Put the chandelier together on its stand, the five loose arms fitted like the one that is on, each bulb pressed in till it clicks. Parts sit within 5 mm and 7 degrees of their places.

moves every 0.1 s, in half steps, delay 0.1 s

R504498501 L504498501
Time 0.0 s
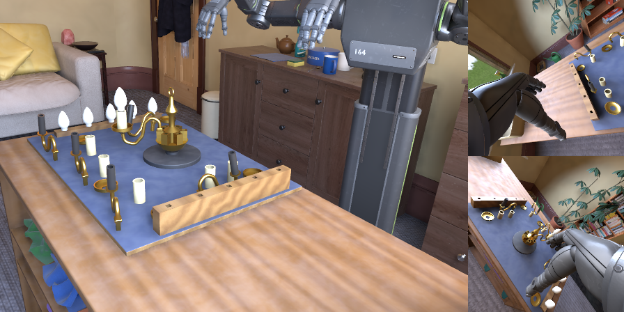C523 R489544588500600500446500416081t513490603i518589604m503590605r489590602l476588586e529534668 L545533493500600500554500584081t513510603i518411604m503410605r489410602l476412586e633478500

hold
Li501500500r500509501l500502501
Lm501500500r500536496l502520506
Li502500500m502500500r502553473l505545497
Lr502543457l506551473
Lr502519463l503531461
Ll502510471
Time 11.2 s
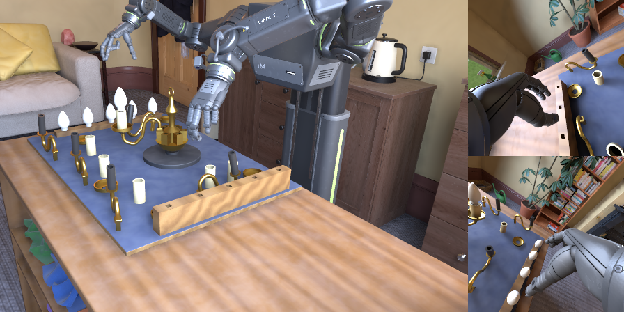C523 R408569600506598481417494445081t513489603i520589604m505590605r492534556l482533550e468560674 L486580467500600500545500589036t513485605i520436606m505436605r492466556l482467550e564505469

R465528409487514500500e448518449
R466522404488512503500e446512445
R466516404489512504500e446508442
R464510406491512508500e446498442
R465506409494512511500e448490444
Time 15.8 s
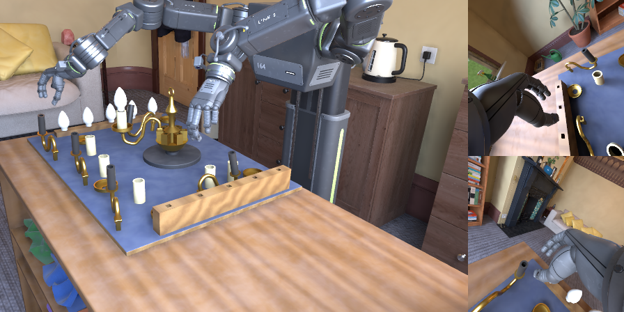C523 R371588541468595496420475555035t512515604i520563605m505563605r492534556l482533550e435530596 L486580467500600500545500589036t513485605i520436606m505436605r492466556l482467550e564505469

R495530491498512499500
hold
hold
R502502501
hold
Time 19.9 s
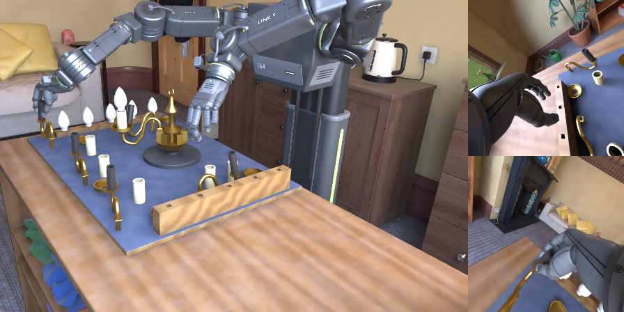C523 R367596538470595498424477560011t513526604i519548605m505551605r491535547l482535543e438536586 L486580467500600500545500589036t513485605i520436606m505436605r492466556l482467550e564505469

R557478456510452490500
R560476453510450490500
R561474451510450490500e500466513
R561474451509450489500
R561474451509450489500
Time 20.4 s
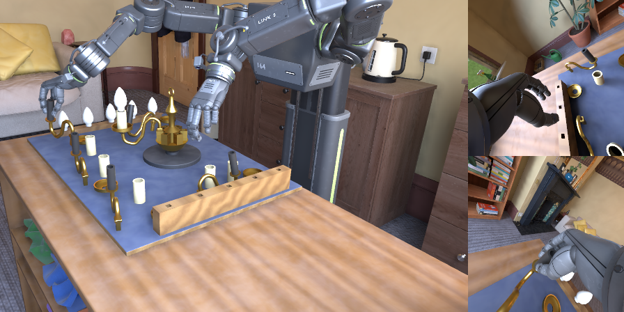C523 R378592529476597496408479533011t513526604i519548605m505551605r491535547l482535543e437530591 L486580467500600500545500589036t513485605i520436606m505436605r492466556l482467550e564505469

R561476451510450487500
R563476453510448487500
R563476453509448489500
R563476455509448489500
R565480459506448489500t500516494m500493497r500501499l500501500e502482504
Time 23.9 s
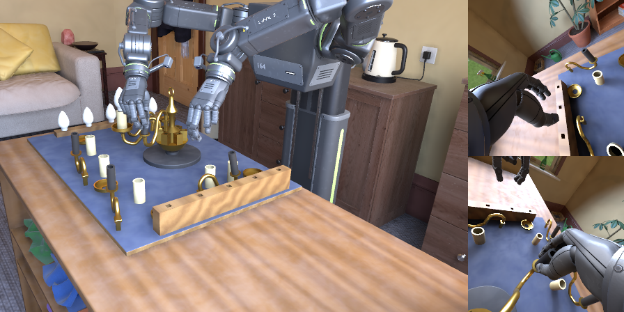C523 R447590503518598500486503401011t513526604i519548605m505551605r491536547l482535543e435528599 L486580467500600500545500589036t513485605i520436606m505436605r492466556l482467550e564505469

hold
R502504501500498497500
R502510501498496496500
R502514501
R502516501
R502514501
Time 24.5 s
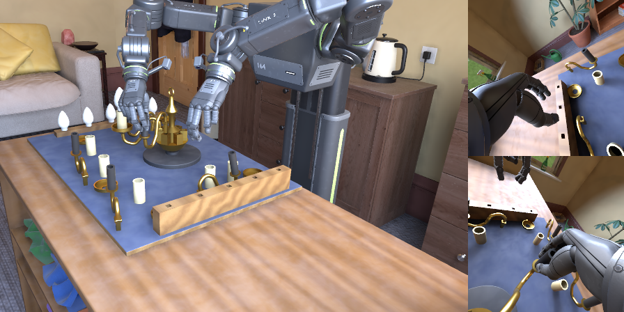C523 R447591503520598500487502401011t513526604i519548605m505551605r491536547l482535543e435530599 L486580467500600500545500589036t513485605i520436606m505436605r492466556l482467550e564505469

R502512501
hold
hold
hold
hold
R502508504499500502500
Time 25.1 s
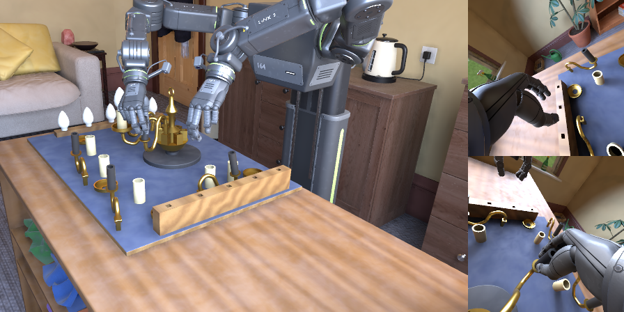C523 R447594503520598500487502401011t513526604i519548605m505551605r491536547l482535543e435531599 L486580467500600500545500589036t513485605i520436606m505436605r492466556l482467550e564505469

R503518505495500503500
R503524505
R505526504t500512496i499494498m500494498
R503522502502500501500t500504499i500498499m500498499
R503516500504500498500t500499500i500501500m500501500
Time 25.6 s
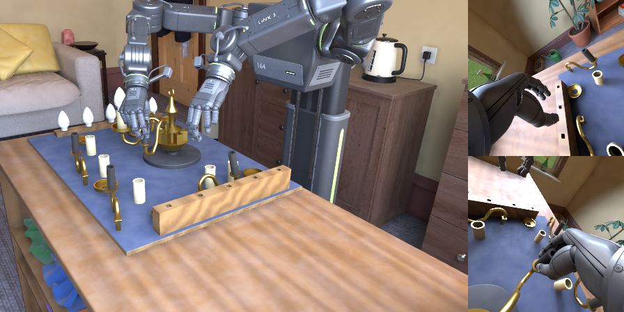C523 R447597503519598498487500401011t513526604i519548605m505551605r491536547l482535543e434533599 L486580467500600500545500589036t513485605i520436606m505436605r492466556l482467550e564505469

Rt500499500i500501500m500501500
Rt500498500i499502500m500502500
R502500501t500498500i500502500m500502500
Rt500495500i500507500m500505500r500499501l500499501
Rt500495500i500510500m500507500r500498503l500500502
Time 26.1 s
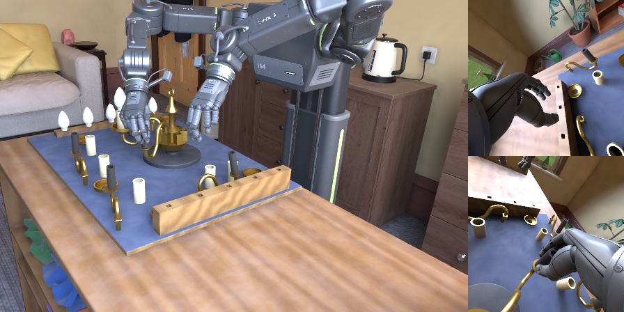C523 R447599503520598499487502401017t513524604i519551605m505554605r491536547l482535543e434534598 L486580467500600500545500589036t513485605i520436606m505436605r492466556l482467550e564505469

Ri500508500m500505500r500499505l500499503
Rl501498505
Rr500500502
R502496501r500500503l500500502
R499480502l500500501
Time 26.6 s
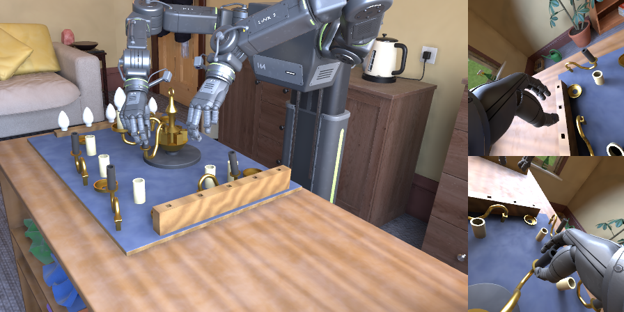C523 R447599503520598499487502401029t513519604i520561605m505560605r491534552l482533548e434534598 L486580467500600500545500589036t513485605i520436606m505436605r492466556l482467550e564505469

R493460502t500496501i500503500m500503500l500500501e501480506
R486434502r500500502e501470508
R473418502500498503500
R446428501505490509500t500499500l501500501
R416454500510482516500
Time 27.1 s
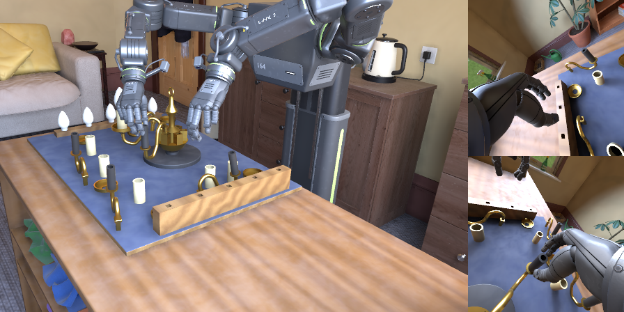C523 R445591503519598499487502401035t512515605i520563605m505563605r491534555l482533549e434530599 L486580467500600500545500589036t513485605i520436606m505436605r492466556l482467550e564505469

R392480499514476521500
R380498497516474525500
R374508498517472526500
R373512500517472526500
R379518502519472525500
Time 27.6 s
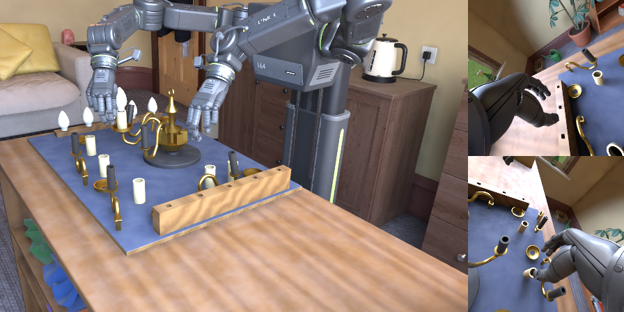C523 R424586503505599510501510400036t512515605i520564605m505563605r492534555l482533550e436532594 L486580467500600500545500589036t513485605i520436606m505436605r492466556l482467550e564505469

R391524503517476524500
R418534507514482518500
R450538509
R475530509
R491518505502498504500
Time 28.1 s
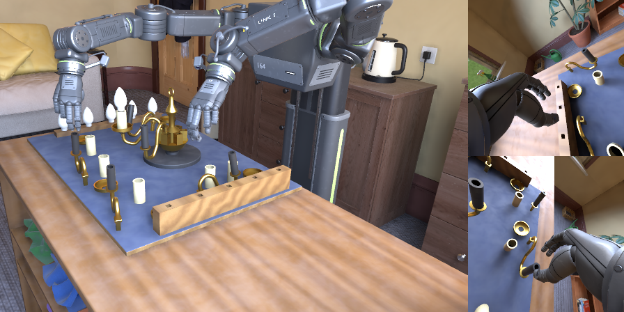C523 R403591503490598520514521403036t512515605i520564605m505563605r492534555l482533550e440537580 L486581467500600500545500589036t513485605i520436606m505436605r492466556l482467550e564505469

hold
hold
hold
hold
R501516506
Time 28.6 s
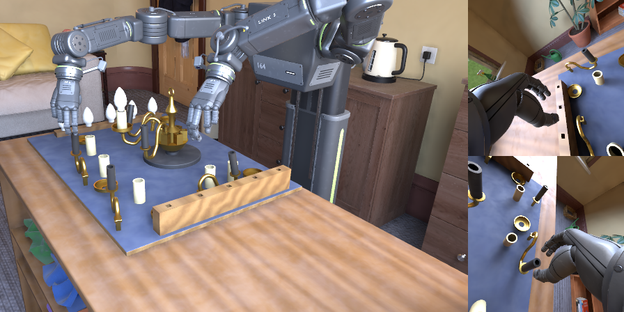C523 R402594503489597520515522404036t512515605i520564605m505563605r492534555l482533550e441539579 L486580467500600500545500589036t513485605i520436606m505436605r492466556l482467550e564505469

R498532509
R496548515e501524496
R496554515e502524497
R496550515
R499540512t500504500i500497500m500497500
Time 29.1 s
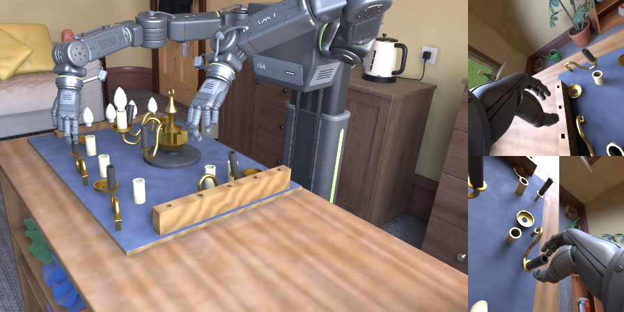C523 R401601505489597520515522404036t512515605i520564605m505563605r492534555l482533550e441542579 L486580467500600500545500589036t513485605i520436606m505436605r492466556l482467550e564505469

R500528510t500506500i500495500m500495500
R499518507i500495500
R501510506t500505500i500495500m500495500
Rt500505500i500495500m500495500
Rt500505500i500495500m500495500
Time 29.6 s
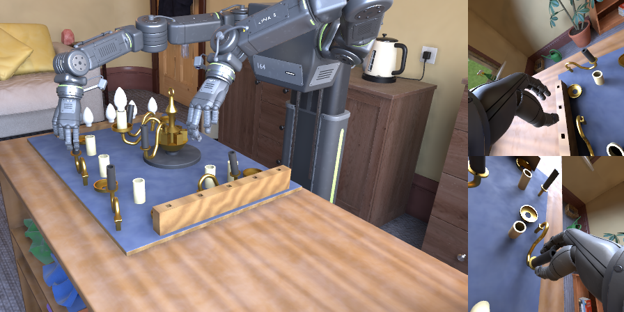C523 R400606506489597520515522404023t513522605i520557605m505557605r492534555l482533550e441544580 L486580467500600500545500589036t513485605i520436606m505436605r492466556l482467550e564505469

Rt500505500i500495500m500495500
Rt500505500i500494500m500495500
Rt500503500i500499500m500495500
Rt500500499m500495500
Rt501507498i500496499m500498499
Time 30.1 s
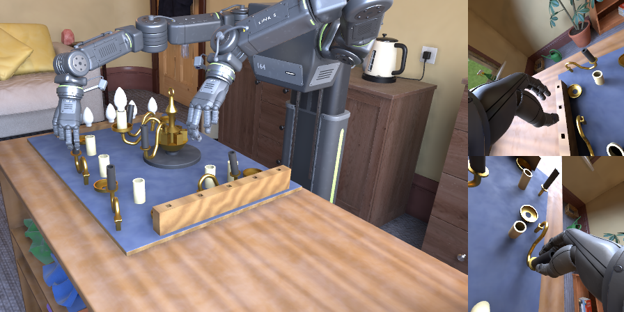C523 R400606506489597520515522404014t512525605i520553606m505550606r492534555l482533550e441545580 L486580467500600500545500589036t513485605i520436606m505436605r492466556l482467550e564505469

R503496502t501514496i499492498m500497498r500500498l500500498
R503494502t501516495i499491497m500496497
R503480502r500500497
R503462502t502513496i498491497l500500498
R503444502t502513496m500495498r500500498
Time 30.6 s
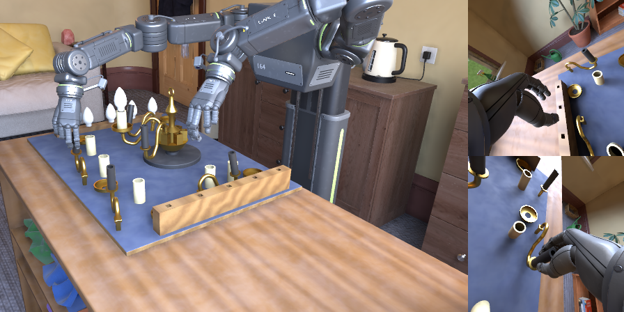C523 R400605506489597520515522404011t512528604i521553606m505550605r492534553l482533548e441544580 L486580467500600500545500589036t513485605i520436606m505436605r492466556l482467550e564505469

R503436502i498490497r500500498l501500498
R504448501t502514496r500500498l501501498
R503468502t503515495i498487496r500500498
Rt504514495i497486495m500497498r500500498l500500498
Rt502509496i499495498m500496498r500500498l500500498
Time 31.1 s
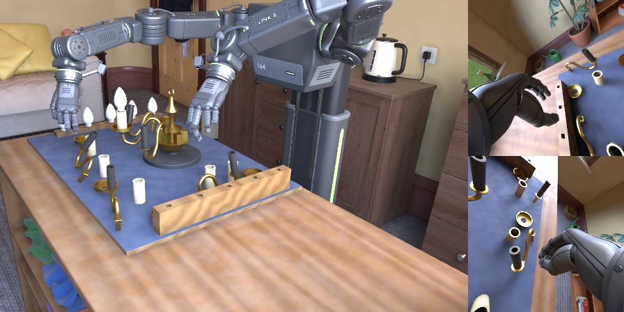C523 R400596506489597520515522404000t513538601i519545604m505545603r492534550l483534545e440539581 L486580467500600500545500589036t513485605i520436606m505436605r492466556l482467550e564505469

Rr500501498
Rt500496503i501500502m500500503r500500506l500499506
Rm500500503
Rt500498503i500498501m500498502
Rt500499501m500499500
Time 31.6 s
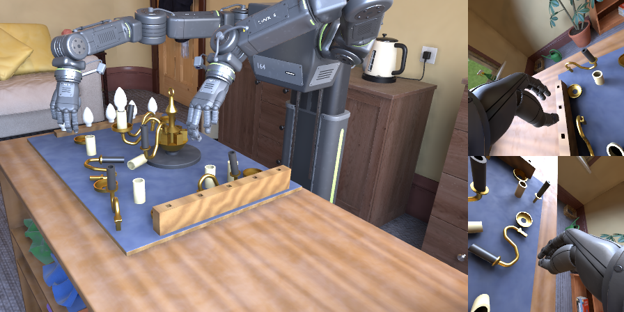C523 R400596506489597520515522404000t513535604i520545606m505545605r492534554l482533549e440539581 L486580467500600500545500589036t513485605i520436606m505436605r492466556l482467550e564505469

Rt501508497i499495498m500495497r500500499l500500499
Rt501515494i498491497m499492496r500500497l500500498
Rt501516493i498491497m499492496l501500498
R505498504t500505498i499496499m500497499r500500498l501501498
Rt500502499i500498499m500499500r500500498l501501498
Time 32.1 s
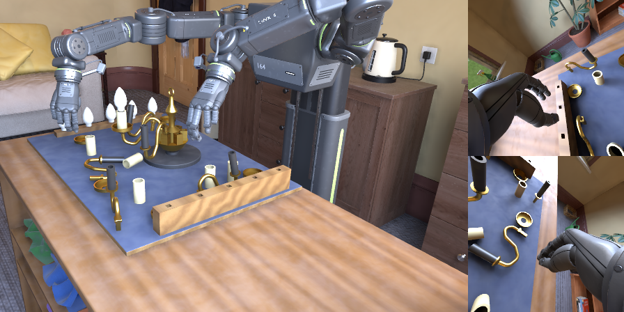C523 R400596506489597520515522404000t513538604i520542605m505541604r492534552l482533548e440539581 L486580467500600500545500589036t513485605i520436606m505436605r492466556l482467550e564505469

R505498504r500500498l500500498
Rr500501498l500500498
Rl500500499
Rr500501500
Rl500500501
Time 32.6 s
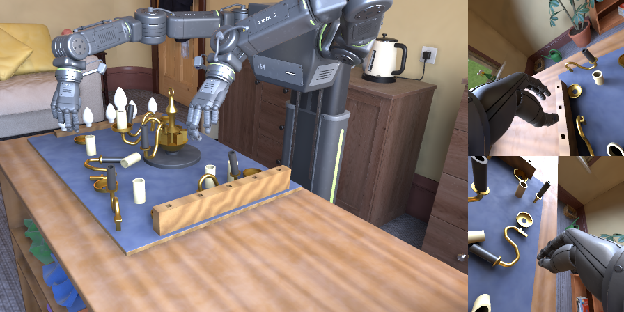C523 R401596507489597520515522404000t513536604i520543605m505542605r492535550l482533545e439539582 L486580467500600500545500589036t513485605i520436606m505436605r492466556l482467550e564505469

hold
R508504506498498499500t500502499i499499499m500500499
R518514516495498491500t500495501i500506501m501507501r500500502l500500501
R531526529490496484500t500485501i500515501m501516501r499500503l500500502
R547542544484494472500t500481500i501518500m500519500l500500503
R556554554480492467500t500485500i500514500r500500502
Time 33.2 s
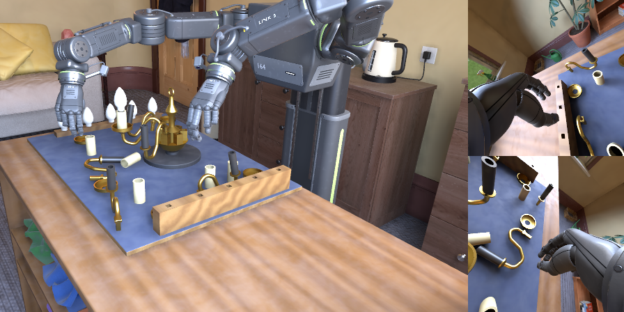C523 R403599509493598517517518403012t513528605i520552606m506553606r492535553l482533548e438540585 L486580467500600500545500589036t513485605i520436606m505436605r492466556l482467550e564505469

R561564558477492464500
R558566553479492468500i499503500m500502500r500500501
R546564539486494476500
R530552523491496485500r500499501e503534522
R516534512
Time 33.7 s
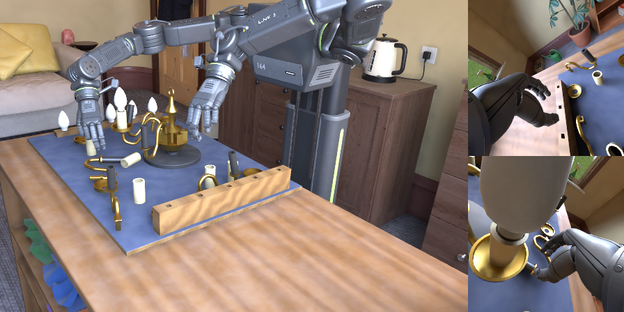C523 R414611518513599505524502403034t513516605i520563606m505562605r491535554l482533549e435550601 L486580467500600500545500589036t513485605i520436606m505436605r492466556l482467550e564505469

hold
hold
hold
hold
R506516502
R509532502t500503500i500496500m500498500l501499501
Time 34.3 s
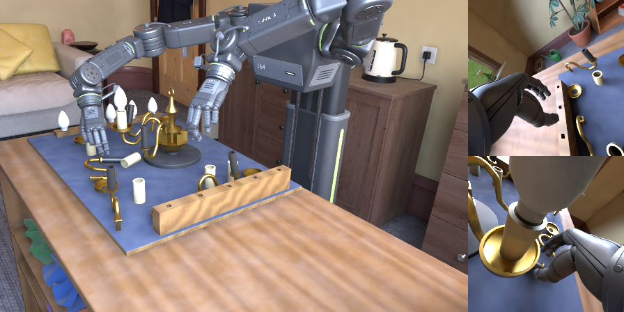C523 R415614519515599504525500403034t513516605i520563606m505562605r492534555l482533549e435553602 L486580467500600500545500589036t513485605i520436606m505436605r492466556l482467550e564505469

R509544502t500505500i500494500m500495500
R509542502t500505500i500494500
R506530502t500505500i500494500m500495500
Rt500504500i500494500m500495500
Rt500504500i500494500m500495500
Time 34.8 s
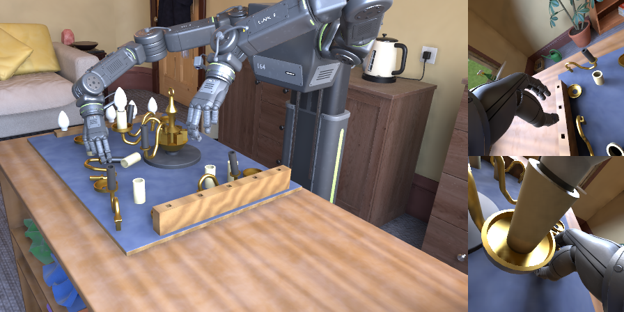C523 R416622519515599504525500403023t513521605i520556606m505557605r492534555l482533550e436556601 L486580467500600500545500589036t513485605i520436606m505436605r492466556l482467550e564505469

Rt500504500m500495500
Rt500499500i500499499m500495500
Rt500501500i500498499m500499500
Rt500509498i499494499m500498499l500500499
Rt501517495i499492498m500496497r500500498l500500498
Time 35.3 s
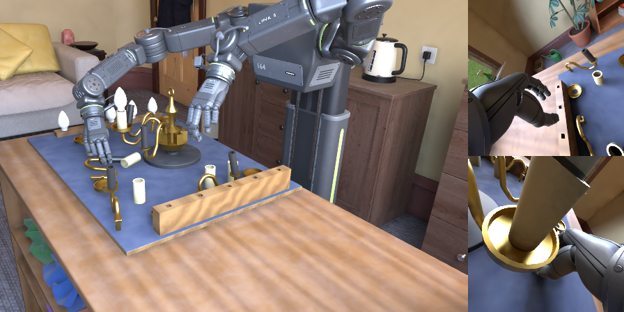C523 R417622519515599504525500403017t513523605i520552605m505552605r492534555l482533550e436557601 L486580467500600500545500589036t513485605i520436606m505436605r492466556l482467550e564505469

Rt502520493i498490497m500493496
Rr500500497l501500498
Rt502519494i498489496m499492497l501500498
Rr500500498
R500498500r500500498l500500498
R490496500
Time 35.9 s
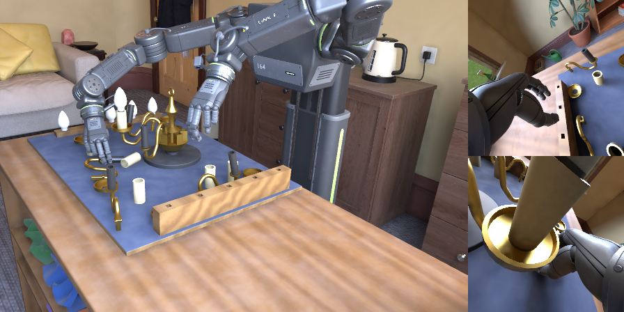C523 R416622519515599504525500403013t512525605i519551606m505551605r492534552l483533547e436557601 L486580467500600500545500589036t513485605i520436606m505436605r492466556l482467550e564505469

R476496499500498500500r500500498l500500498
R461496498500496500500
R453498499t504519494r500501498l500501498
R450498499500496500500
R457500499t503514496i499492498m500494498
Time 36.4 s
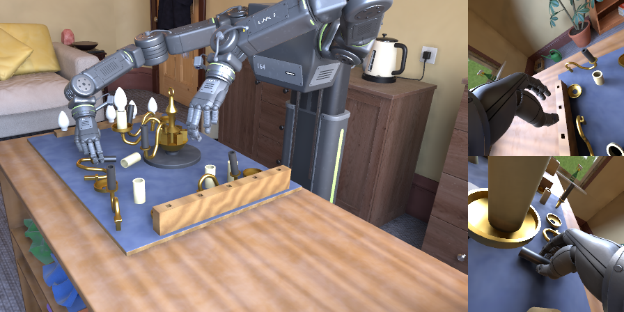C523 R410622519515599504526500404013t512525605i520551606m505552605r492534549l482533544e437558596 L486580467500600500545500589036t513485605i520436606m505436605r492466556l482467550e564505469

R472500501t500505499i500497499m500498499r500499500l500500501
Rt499500500i500501500m500501500r500499501
Rt500499500m500501500
Rt500498500i499502500m500502500l500499500
Rt500498500i500502500m500502500
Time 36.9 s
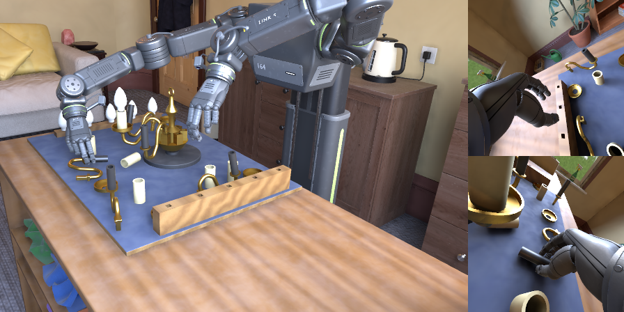C523 R405623518515599504527500404017t512523605i520552606m505553605r492533549l482533545e440559589 L486580467500600500545500589036t513485605i520436606m505436605r492466556l482467550e564505469

Rt500495500i500507500m500505500r500500501l500500501
Rt501493500i500510500m500508500r500500503l501499502
Rl500501503
Rl500500503
Rt500499500i500501500r500500502
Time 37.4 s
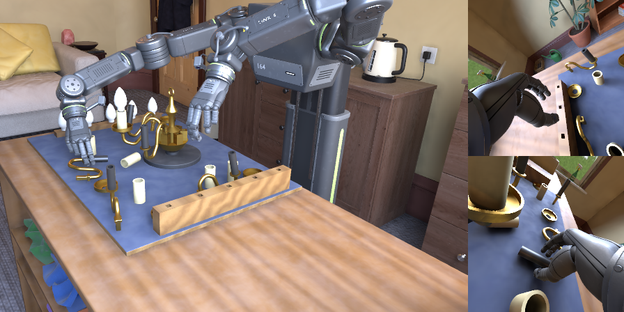C523 R405623518515599504527500404033t512516605i519563606m505562605r492533552l482533547e440559588 L486580467500600500545500589036t513485605i520436606m505436605r492466556l482467550e564505469

hold
Rr500500502l500500501
Rl501500502
R504496501
Rr500500501l500500501
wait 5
R505496504
hold
hold
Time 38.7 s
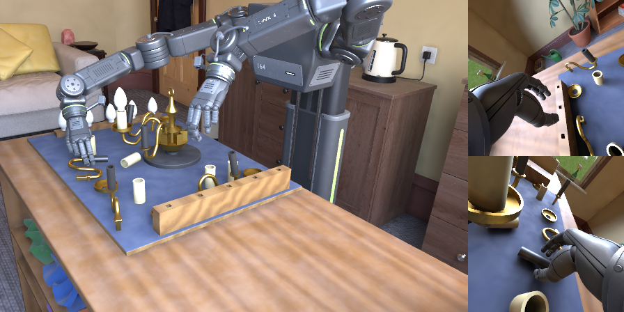C523 R405622518515599504527500404034t512516605i519563606m505562605r492533555l482533550e440559589 L486580467500600500545500589036t513485605i520436606m505436605r492466556l482467550e564505469

hold
hold
R504498501499498507500t500499500m500501500
R506498502497496513500
R509498505495496519500m500501500
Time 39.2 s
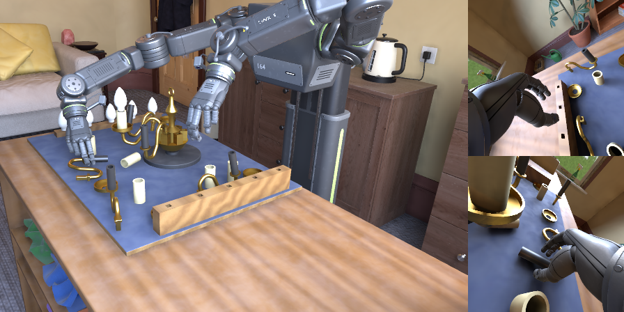C523 R405622518514599504528500404035t512515605i519563606m505563605r492533555l482533550e439559590 L486580467500600500545500589036t513485605i520436606m505436605r492466556l482467550e564505469

R509498505496496522500
R509500505494496523500e488486539
R509500505496494525500
R510500503496494525500
R509500505496494525500
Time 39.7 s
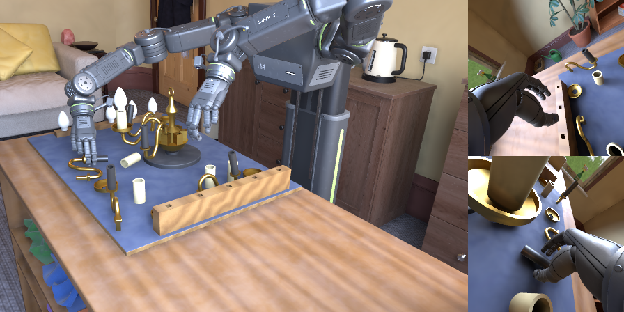C523 R406623519498600502531502405036t512515605i519563606m505563605r492533555l482533550e436557598 L486580467500600500545500589036t513485605i520436606m505436605r492466556l482467550e564505469

R508500503494494523500
R509500505494494523500
R508496503496496522500
R509494502496496518500t500504500i500495500m500497500
R506496502497498513500t500506500i500493500m500495500
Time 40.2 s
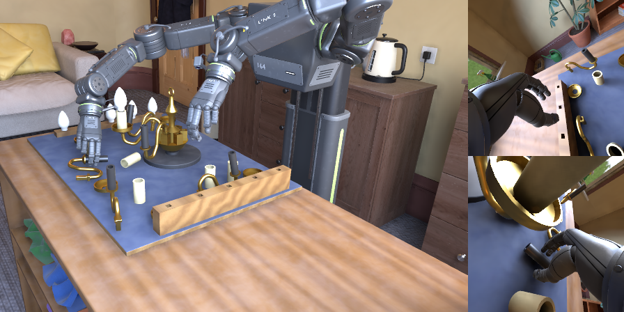C523 R406623519482598498534504406036t512515605i519563606m505563605r492533555l482533550e435554604 L486580467500600500545500589036t513485605i520436606m505436605r492466556l482467550e564505469

R504500501t500506500i500492500m500495500
R502502501t500506500i500492500m500495500
Rt500506500i500492500m500495500
Rt500505500i500492499m500495500
Rt500506500i500499499m500495500
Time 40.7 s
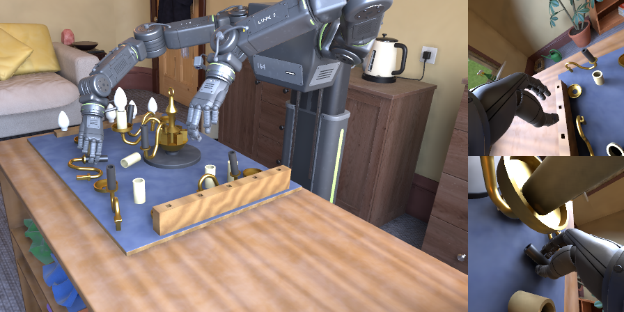C523 R406623519478597497534505406017t512523605i520552606m505555605r492533555l482533550e435553605 L486580467500600500545500589036t513485605i520436606m505436605r492466556l482467550e564505469

Rt500501499m500495500
Ri500500499m500495500
Rt501509498i499494499m500497499
Rt502519495i499490498m500495497r500501498l501501498
Rt503526491i498487496m499491495r500500497
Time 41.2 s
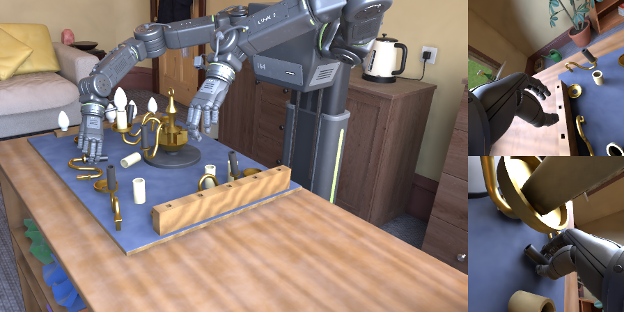C523 R406623519478597497534505406015t512523605i520551605m505551606r492533555l482533550e435553605 L486580467500600500545500589036t513485605i520436606m505436605r492466556l482467550e564505469

R504494501t503526490i498487495m499490494l501500498
R504480501i497486495m499489495r500500498l500500498
R502462501t503524491r500500498l500500498
R502444501m500489495r500500498l500500498
R502436501
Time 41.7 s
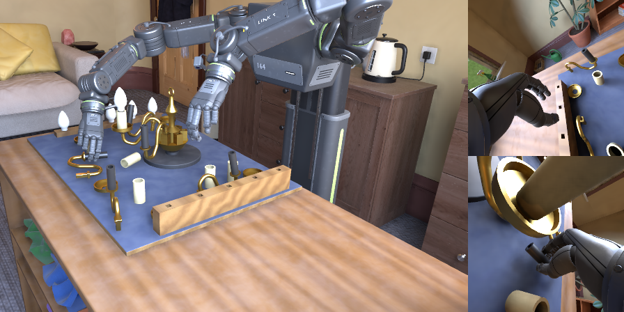C523 R406620519478597497534505406012t512526605i519551606m505552605r492533551l482533547e434552606 L486580467500600500545500589036t513485605i520436606m505436605r492466556l482467550e564505469

R503448500r499500498l500500498
hold
hold
Ri499486494r500501499l500501499
hold
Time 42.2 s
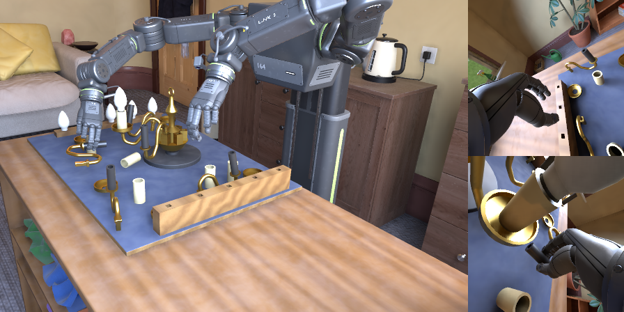C523 R407613519478597497534505406012t512527605i519550606m505552605r491533549l482533545e434549608 L486580467500600500545500589036t513485605i520436606m505436605r492466556l482467550e564505469

hold
hold
Rr500501499l500501499e503524500
Re508546503
Re510560503
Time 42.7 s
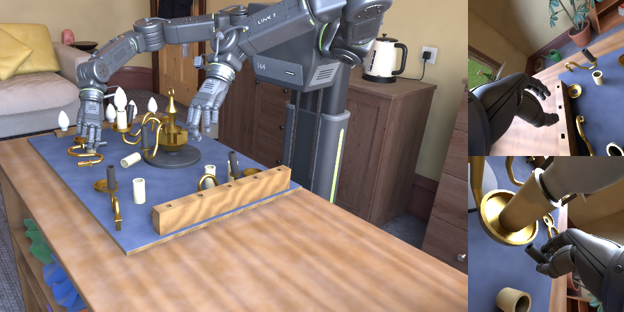C523 R407613519478597497534505406012t512526605i522549606m506552605r492535548l482535543e434549608 L486580467500600500545500589036t513485605i520436606m505436605r492466556l482467550e564505469

R503498502500500500500e515564504
Re517566498
R502498501i496487495r500501499e521568493
Re524570489
R499494504500502497500e523560487
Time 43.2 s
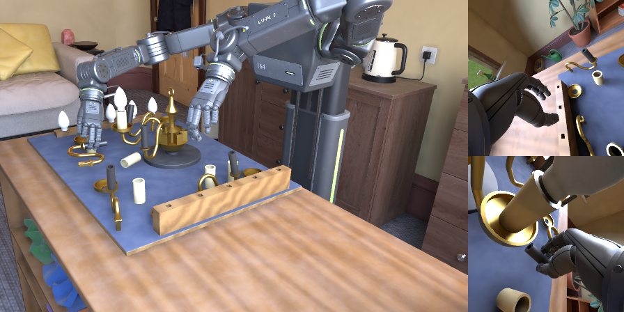C523 R407612519478598497535505406012t512526605i521550606m506552605r492535547l482535543e436561609 L486580467500600500545500589036t513485605i520436606m505436605r492466556l482467550e564505469

R494482511497504490500
R486466517494508482500
R479448524489512471500
R474438530488516463500
R470430535488518457500
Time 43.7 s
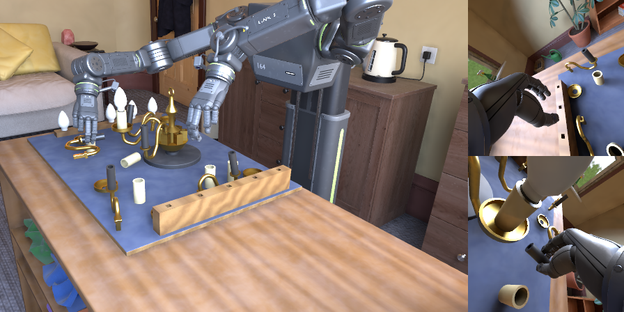C523 R404607522489599495530498405012t512526605i520550606m506552605r492536547l482535543e439568608 L486580467500600500545500589036t513485605i520436606m505436605r492466556l482467550e564505469

R469426537486518456500
R470426538486518456500
R474428540487518455500e490470503
R481430544489518456500
R487434549490518454500
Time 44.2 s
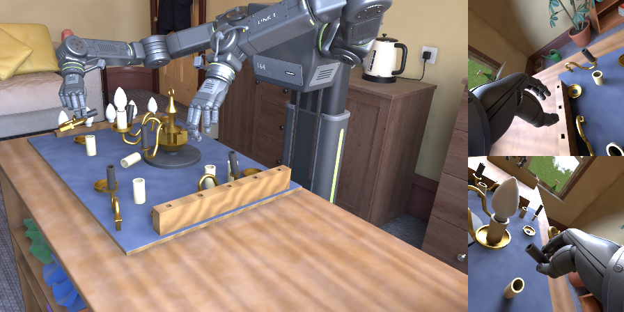C523 R399594528518597486515483403012t512526605i520550606m506552605r492536547l482535543e437564610 L486580467500600500545500589036t513485605i520436606m505436605r492466556l482467550e564505469

R497438556490518454500
R509442563490516454500
R523448571493516454500t504523491i497486494
R538454581494514452500
R554462590495514451500
